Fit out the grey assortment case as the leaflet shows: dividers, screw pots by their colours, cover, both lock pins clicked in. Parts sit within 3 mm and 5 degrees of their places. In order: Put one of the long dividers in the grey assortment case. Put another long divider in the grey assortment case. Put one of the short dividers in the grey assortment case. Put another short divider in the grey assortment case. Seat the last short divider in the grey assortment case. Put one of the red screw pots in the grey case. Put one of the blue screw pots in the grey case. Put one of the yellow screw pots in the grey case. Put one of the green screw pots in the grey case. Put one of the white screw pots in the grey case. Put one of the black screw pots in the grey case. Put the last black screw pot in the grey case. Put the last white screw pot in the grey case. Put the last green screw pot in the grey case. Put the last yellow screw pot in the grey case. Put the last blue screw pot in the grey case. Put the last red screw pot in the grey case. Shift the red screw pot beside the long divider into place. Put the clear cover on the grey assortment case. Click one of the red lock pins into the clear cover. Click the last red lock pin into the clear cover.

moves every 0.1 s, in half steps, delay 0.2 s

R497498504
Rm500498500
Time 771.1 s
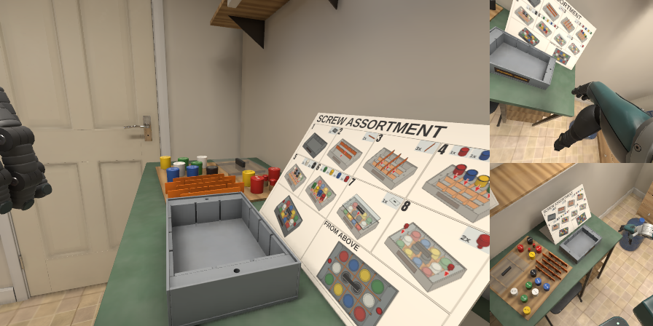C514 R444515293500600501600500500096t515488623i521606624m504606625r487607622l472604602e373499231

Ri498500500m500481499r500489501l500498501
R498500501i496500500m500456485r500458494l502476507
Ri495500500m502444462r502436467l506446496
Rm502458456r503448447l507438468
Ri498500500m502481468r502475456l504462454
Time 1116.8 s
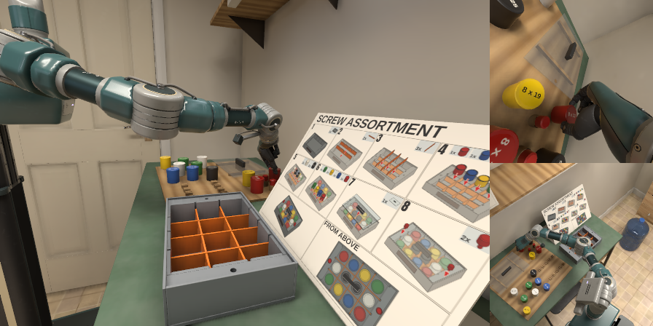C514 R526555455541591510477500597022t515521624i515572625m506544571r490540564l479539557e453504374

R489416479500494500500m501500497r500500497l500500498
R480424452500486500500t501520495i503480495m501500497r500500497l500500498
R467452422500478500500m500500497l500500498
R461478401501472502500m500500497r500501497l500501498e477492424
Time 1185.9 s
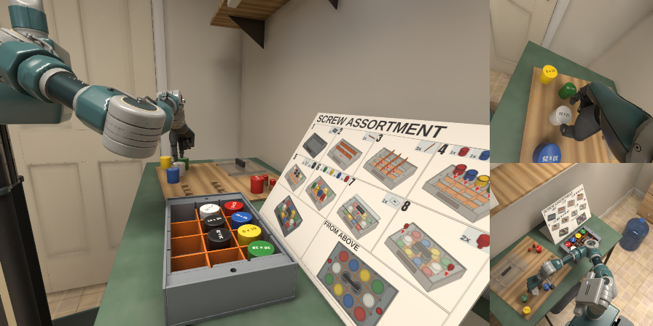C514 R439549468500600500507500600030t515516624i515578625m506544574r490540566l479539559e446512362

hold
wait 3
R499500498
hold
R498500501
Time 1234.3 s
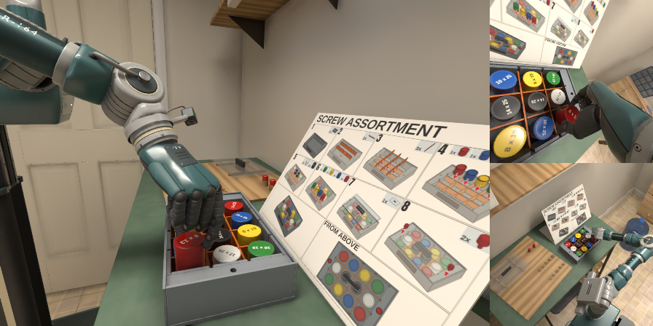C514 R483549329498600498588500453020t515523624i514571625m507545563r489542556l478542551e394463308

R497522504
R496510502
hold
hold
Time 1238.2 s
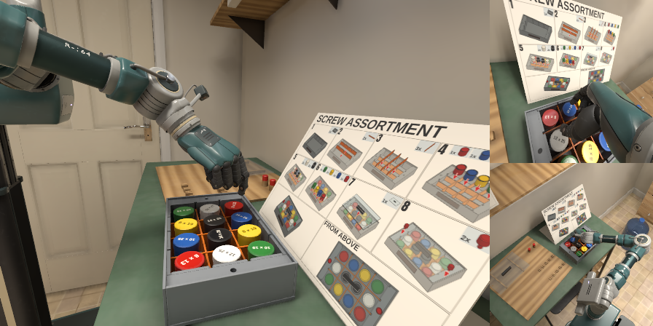C514 R494542371518592535588500453030t515516624i515578626m506543574r490540566l479539559e405475311

R496518502502500499500
hold
hold
hold
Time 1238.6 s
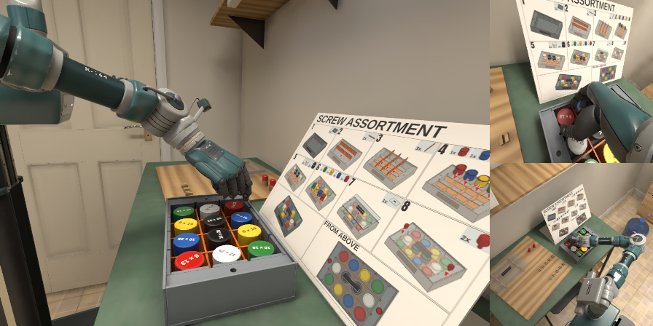C514 R495548374519591538589501454030t515516624i515578626m506543574r490540566l479539559e407477311

R496508502
R496518502
R496524502
R498524501
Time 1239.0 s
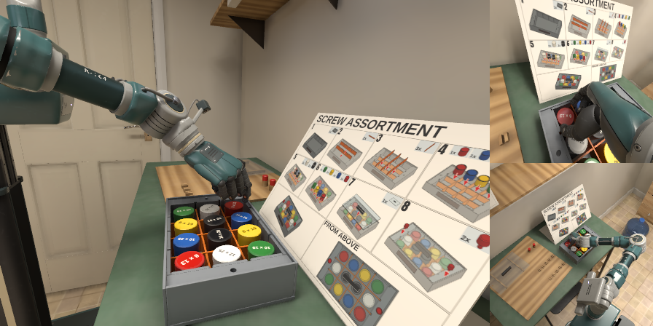C514 R495550375519591538589501454030t515516624i515578626m506543574r490540566l479539559e408477312

R496520502
R496522502
R499522503
Rt498502500
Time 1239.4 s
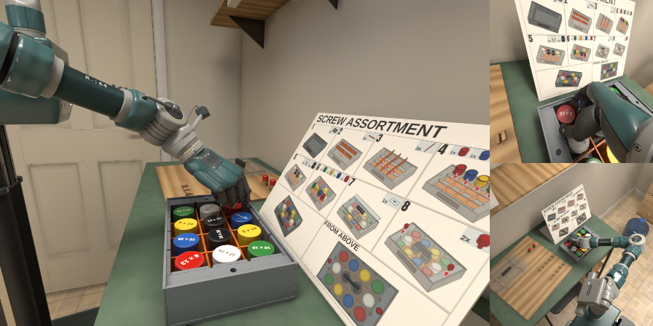C514 R494552374519590539589501454031t517515624i515578626m506543574r490540566l479539559e408478312

hold
Rt496503500
Rt497501500i501496500
Rt497500500i500494500
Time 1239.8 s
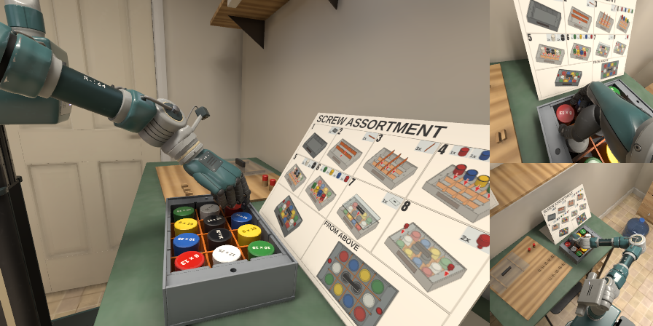C514 R494552374518590539589502454031t517515624i515578626m506543574r490540566l479539559e408478312

Rt498500500
Ri500494500
Ri500494500
Ri500494500
Rt498504500i500496499
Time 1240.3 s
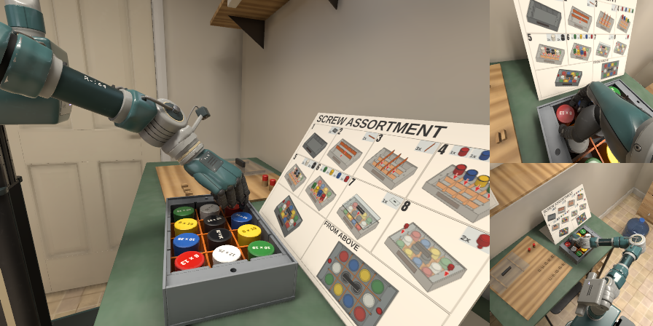C514 R494552374518590539589502454029t517514624i515571626m506543574r490540566l479539559e408478312

Rt498508500i501494498m500500498r500500498l500501499
Rm500500497r500500497l500501498
hold
Rm500500498r500501498l500500498
Rm500500498r500501498
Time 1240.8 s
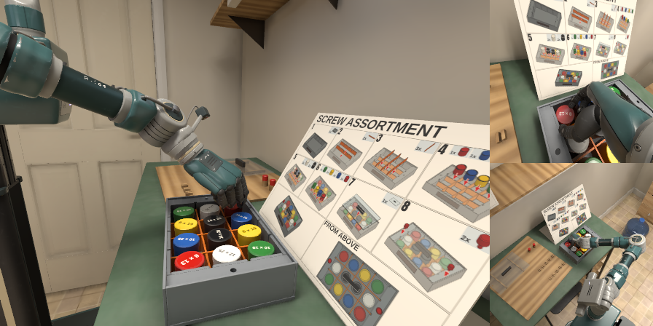C514 R494552374518590539589502454026t517514624i515567625m506543571r490540563l478540557e408478312

hold
Rl501500499
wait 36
R501514506
R501496506
R501472506
R501438506
R496418502t500507499i500495499
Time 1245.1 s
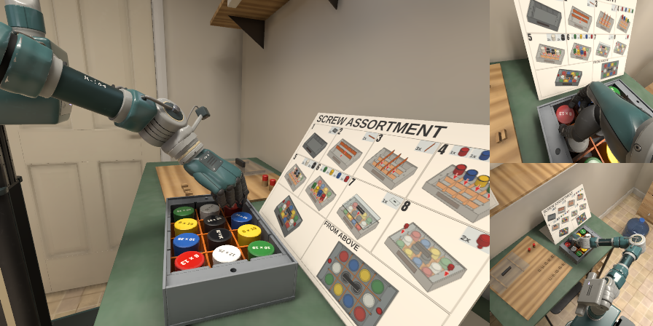C514 R494551374518590539589502454022t515517624i516566624m506543569r490541562l479540556e408477312

R496438497t500507499i500494499m500500499r500500499
R496474493t500503501i499501502m500500505r500499504l500499504
Rt499502501i499502502
Rt500502501i500500502l500500503
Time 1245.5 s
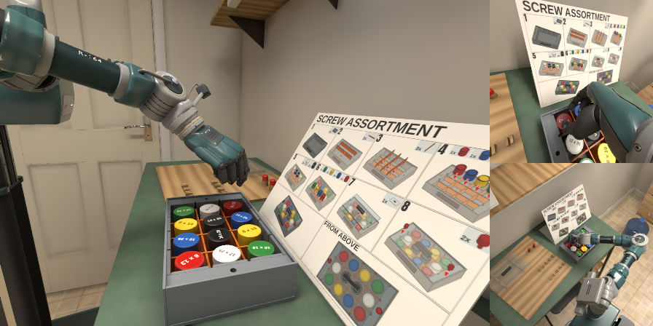C514 R495539374519591538589501454011t515526623i516560623m506543569r490541562l479540556e405474310

R498500501t500505500i501495500
Rt500505500i501494500
Rt500505500i501494500
Rt500504500i500495500
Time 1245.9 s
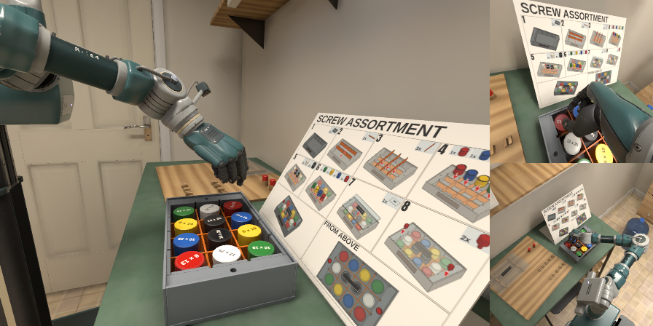C514 R495539373519591538589501454008t515529624i516560626m506543574r490540566l479539559e405474310

Rt500505500i500494500
Rt500505500i501495499
Rt500505500i501496499
R496508505t499505500
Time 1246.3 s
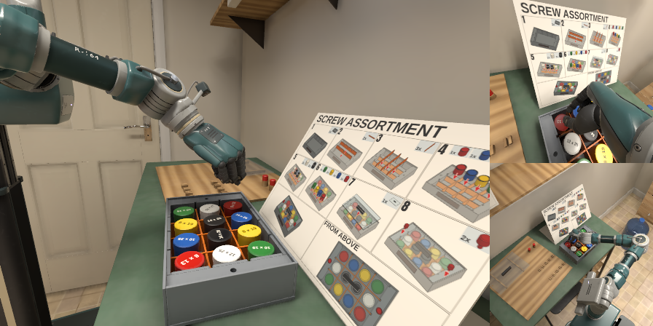C514 R495539373519591538589501454000t515534624i516554626m506543574r490540566l479539559e405474310

R494520510t500505500
R492532515t500505500
R493538517t500505498i500496499
R493540517t500505498i500495499m500500497r500501498l500500498
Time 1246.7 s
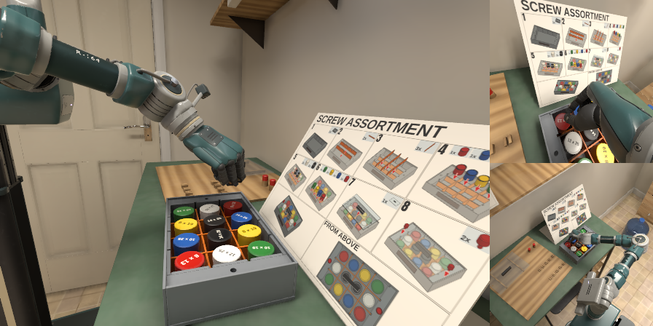C514 R494542374519591538589501454000t515539625i517552625m506543574r490540566l479539559e406475311

R495538512i501494498r500500497
R495530507m500500497r500500497l501500497
R495520503t501505499m500500497r500500497
R496510502t501505499i500499500m500500499r500501499l500501499
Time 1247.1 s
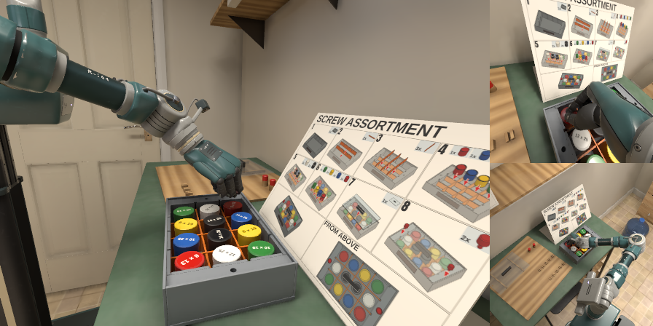C514 R494550377519591538589501454000t514539624i517550625m506543572r490540564l478539558e409478312

R498506501i500501500m500500501r500500501l500500501
Rt500504499i500502500m500500502r500500502
R500506500t501509497i501496498m500500502
R501506497t500506498i500498499
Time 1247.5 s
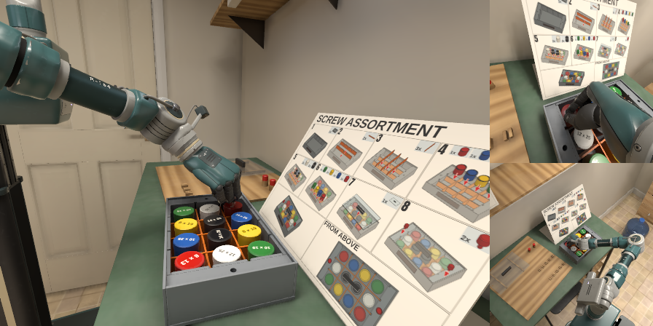C514 R493551377519590538589501454000t515539625i517550625m506543571r490540563l479539557e409479312

R503506496t500507498i500498499
R503506496t500509497i501497499
Rm500500499
R500504500r500500499l500500499
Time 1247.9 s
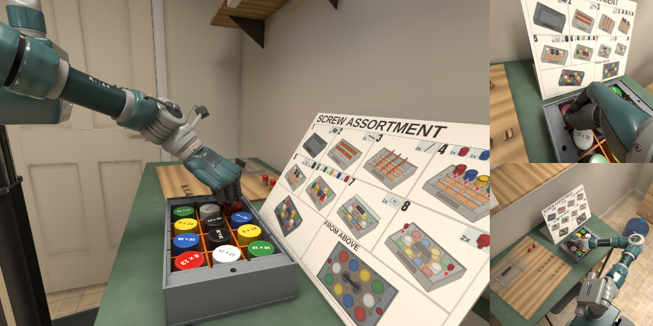C514 R494551377519590538589501454000t516538625i517549625m506543572r490540564l479539558e409479312

R500498500t499510496i500496498m500500498
R500484500i500496498m500500498r500501498l500501498
R498468501t499507497i500499499m500500497r500500497l501501498
R496454502t500504499i500502500m500500497r500501497
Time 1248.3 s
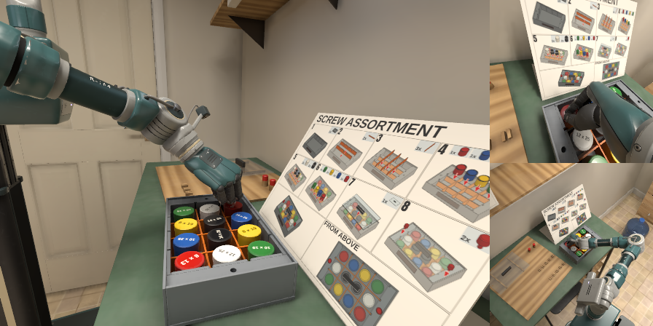C514 R494551376519591538589501454000t514539624i518548625m506543570r490540563l479539557e409478312

R496450502i500502500m500500499r500500499
R498458501i500502500m500500501r499500501l500500501
Rt500504498i500502500m500500502
Ri500502500m500500502r500500502
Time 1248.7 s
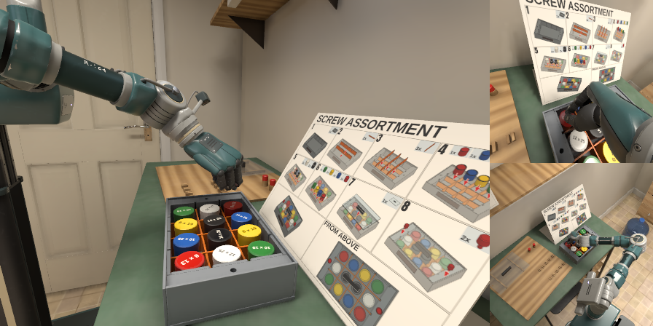C514 R494542376519591538589501454000t514538624i518549625m506543568r490541561l479540555e407476311

Ri500502500m500500502l500499501
Rt500505498i500501499m500500501
R496504500t500503499i500503500
R496512497498496501500t500491501i498517503m500500501r500500501l500500501
R497520495496494502500t500479500i498526502m500500503r500500502l500500502
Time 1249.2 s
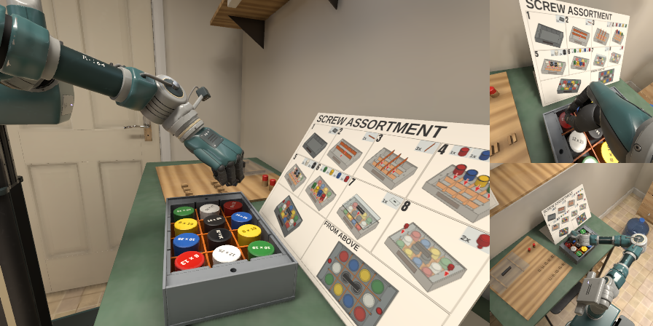C514 R494541376519591538589501454000t514538624i518549625m506543571r490541563l479539557e407476311

R499522494496494502500t501476500i498527501
R497522495498494501500t501483500i499518498m500500503r500500502l500500502
R497522495497494499500t500493500m500500501
R497516495497496499500t500499500r500500501
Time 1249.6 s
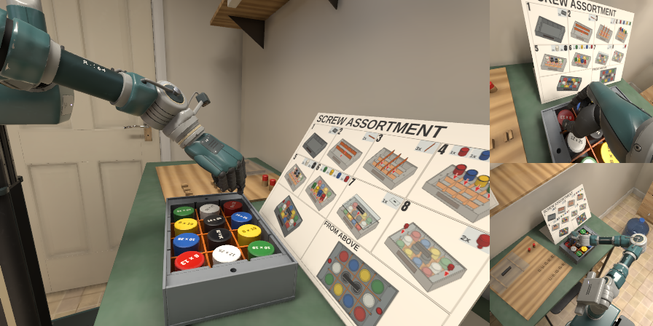C514 R494546375517591537590501457026t514518624i516573627m506543573r490541564l478539558e407476311

R497508499498498501500
Rt500501500i499500500l501500500
hold
Rt500501500i499499499
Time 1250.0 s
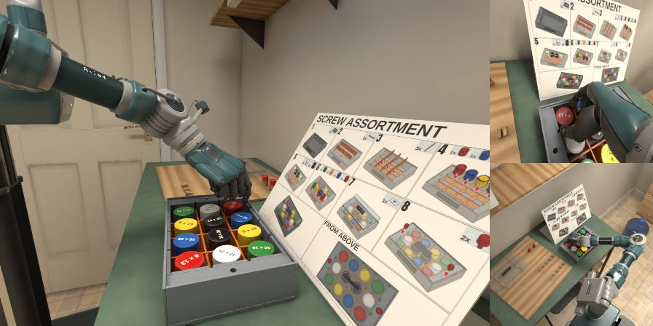C514 R494549374515592536591501459032t515515624i516579626m506543574r490541566l478539559e407476311

hold
Ri500499500
Rt500501500i500499500
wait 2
R496508502
R496518502
R496522502
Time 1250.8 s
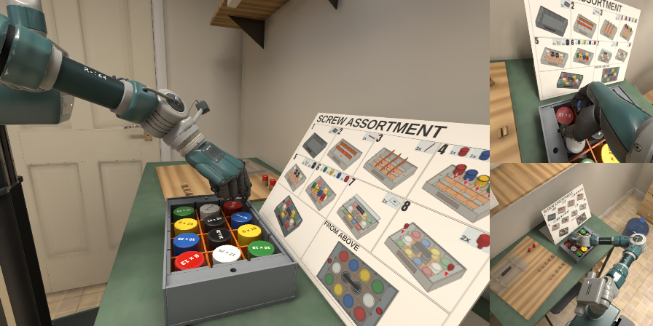C514 R494549374515592536591501459029t515516624i515577625m506543574r490541566l479539559e407477311

R496520502
R496516500
R496514500
R496514502
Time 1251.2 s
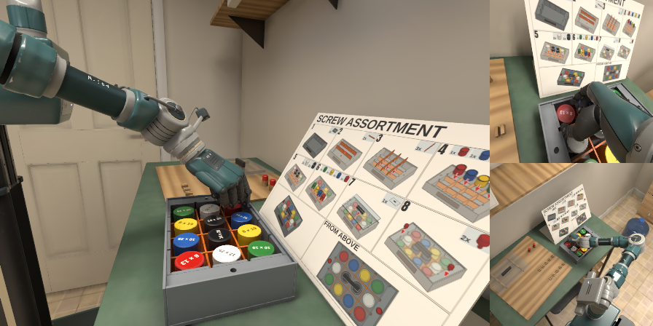C514 R494553374516592536591501460028t515518624i515577625m506543574r490541566l479539559e408478312

hold
Rt498498501
hold
R497510504t497497501
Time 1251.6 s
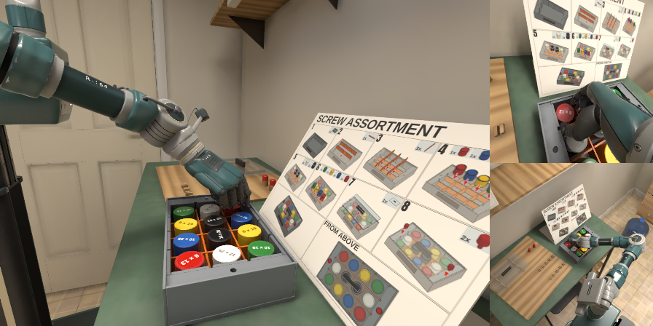C514 R494553374515592537591501460027t517518624i515577625m506543574r490541566l479539559e408478312

R498498505
R497482504
R496480502t501497500
R497486499t502497500
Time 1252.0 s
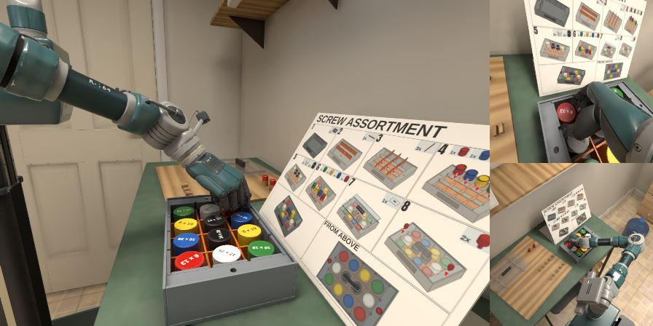C514 R494553374515592536591501460028t512517625i515577625m506543574r490541566l479539559e409478312

R499498498
R499508498t503498500
R496514502
R496514502
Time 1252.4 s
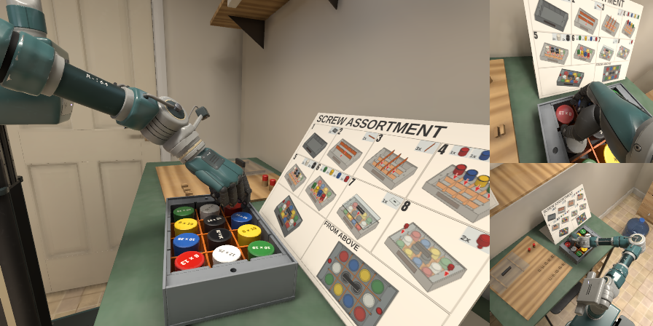C514 R494553374515592536591501460030t514515625i515577625m506543574r490541566l479539559e408477312

Rt502499500
hold
Rt502499500
hold
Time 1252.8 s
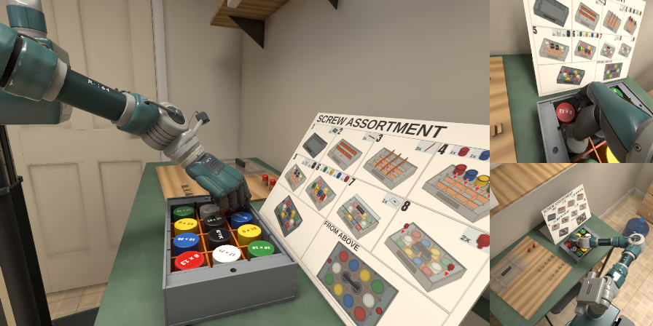C514 R494555374515592536591501460029t515516624i515577625m506543574r490541566l479539559e409478312

hold
Rt501505500i500495500
hold
Ri500495500
Rt500499500i500499500
Rt500505499i501495499m500500499
Rt500511498i501489498m500500497r500500497l500500497
Rt501515497i502486497
Rm500500497
Rt502514497i502486497m500500497r499500497l501501498
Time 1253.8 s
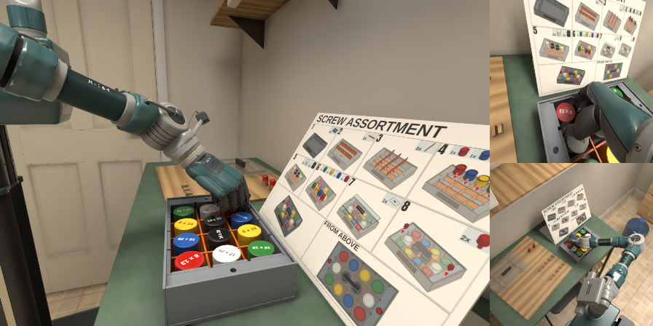C514 R494555374515592536591501459023t515521624i515572625m506543572r490541564l479539558e409478312

Rm500500497l501501498
Rm500500497r500500497l501501498
R498498501m500500497r500501497l500500498
R499498498
Rt501511498i501488498m500500497r500501497l500500498
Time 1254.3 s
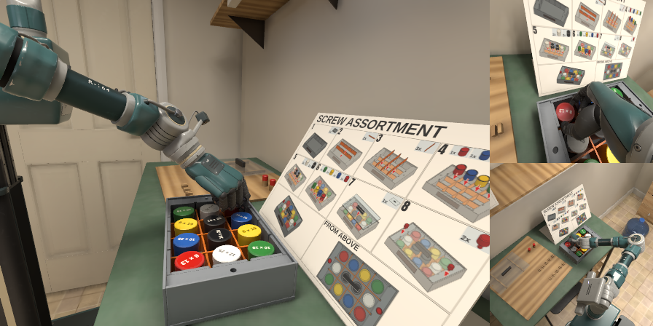C514 R494555374515592536591501459022t515521624i515572625m506543568r490541560l479540555e409478312

R500498496t500507499i500492499m500500497l500501498
Rt500505499i500494499m500501498r500501498
R499498498r500501500
Rm500501501
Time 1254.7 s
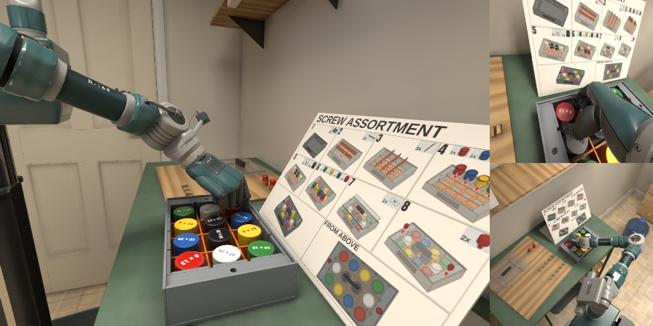C514 R495555373515592536591501459022t515521624i515572625m506543564r490542557l479541552e409478312

Rl500500501
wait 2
Rt500503500i500497500
Rt500499500i500499500l500500499
Ri500501500
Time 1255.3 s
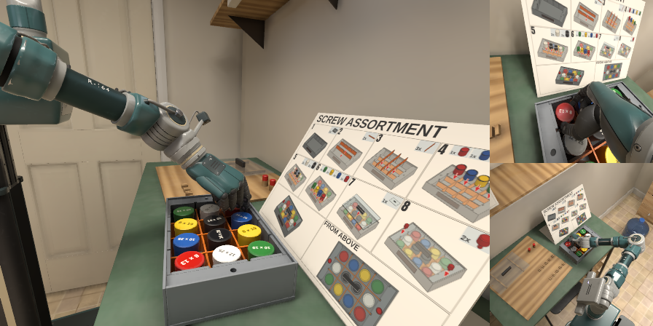C514 R495555373515592536591501459024t515520624i514572625m506545565r490543557l478541553e409478312

Rt500499500i500502500
Rt500499500
hold
R496488502
R496474502
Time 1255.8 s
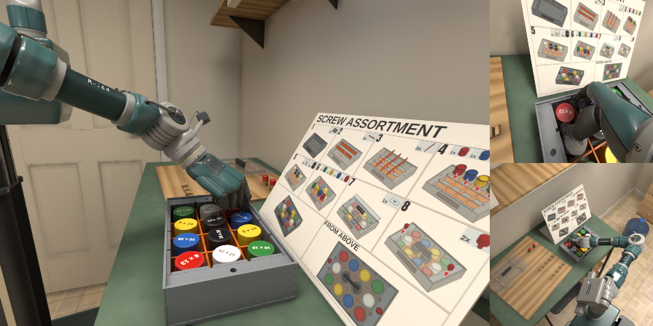C514 R495554373515592536591501459026t515518624i514574625m506545565r490543557l478541552e409478312

R498458501i500501500m500499502r500499502l500500501
R497448499m500499505r500500503l500500503
R498444501m500499507r499500504l501499503
R496448502i501501500m500500506r500500504l501497504e486494494
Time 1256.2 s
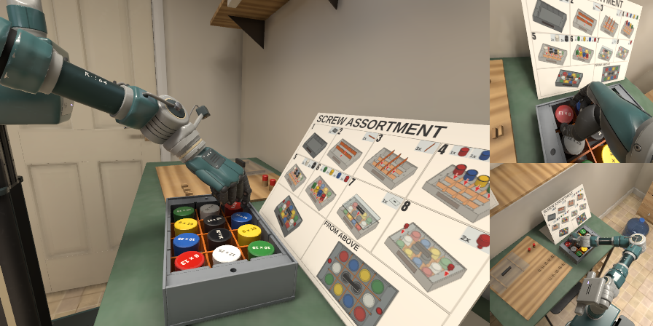C514 R495549373516592536591500459027t515518624i514575625m506544566r490542558l478541552e406475311

R498462501m500500504r500500503l501498503
R498480501m500500503l501499503
Rr500500502
Rl500500502
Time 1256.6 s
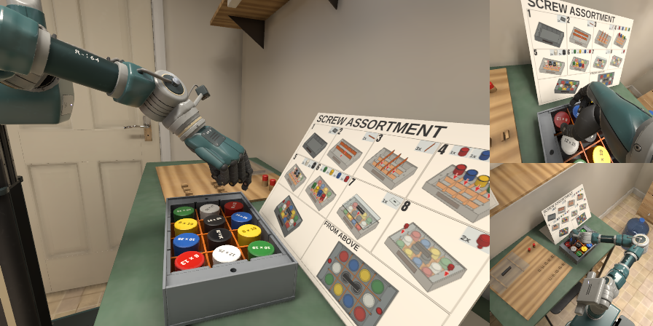C514 R495539373516592536591500459027t515518624i515576625m506543573r490542563l479539557e404474310

hold
R496498511500494500500t500494500i500506500r500499501
R498498528498486501500t500489500i500512500l500500501
R501498547496476502500t500484500i500516500
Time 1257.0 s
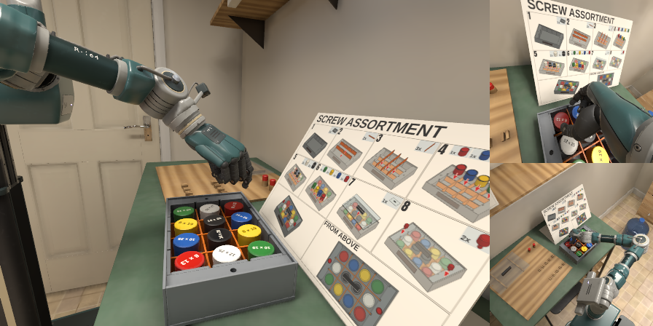C514 R495539373515592536592501461029t515517624i515577625m506543574r490542565l479539559e404474310

R503500559494468501500t500482500i500517500r500499501
R502500566494462501500t500486500i500512500
R500498570494460501500t500492500
R500496570494462501500
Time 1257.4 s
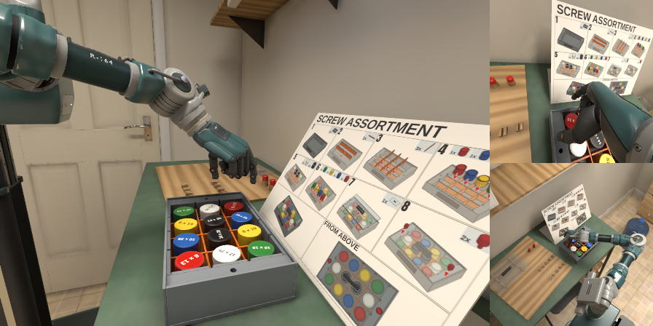C514 R495540384507594535598500481059t515497624i515597626m506543574r490540566l478539560e410479313

R500498570496462500500
R501498569496462500500
R501498569495462498500
R500498570495462498500
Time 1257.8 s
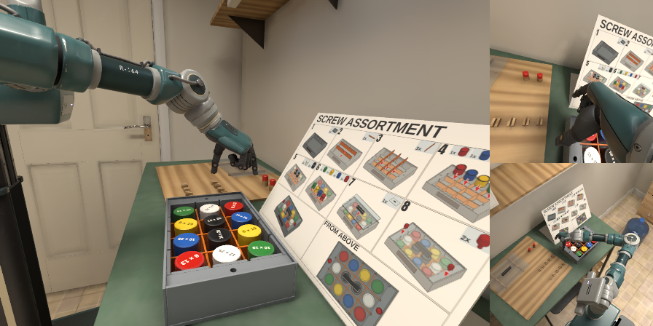C514 R495539398497595531600500508062t515494624i515599625m506543574r490540566l478539560e418485317

R500498570495462498500
R500498570495462498500
R500498570494462496500
R500498570494462496500e541520542
